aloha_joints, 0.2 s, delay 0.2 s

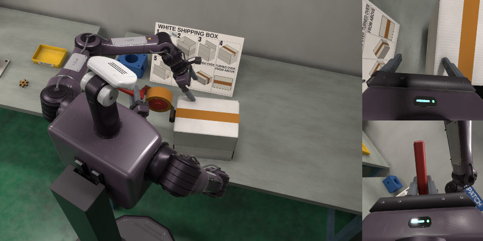R joints 31 14 -100 99 56 -8 -36, 395 193 322, 72 67 18, 24 -48 84, 22. L joints 78 26 -91 71 -54 3 -110, 608 36 216, 18 -43 -88, -89 -45 3, 110. Torso joints 931. Base. Camera -366 -473 1639, 47 27 -84, 54 -84 3
[1.354, 0.461, -1.593, 1.240, -0.945, 0.055, -1.924, 1.00, 0.535, 0.241, -1.754, 1.736, 0.985, -0.137, -0.632, 0.20, 0.931, 0.000, 0.000, 0.000]

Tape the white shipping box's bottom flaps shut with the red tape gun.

[1.343, 0.457, -1.609, 1.248, -0.923, 0.012, -1.928, 1.00, 0.503, 0.248, -1.750, 1.654, 0.988, -0.069, -0.573, 0.00, 0.930, 0.000, 0.000, 0.000]
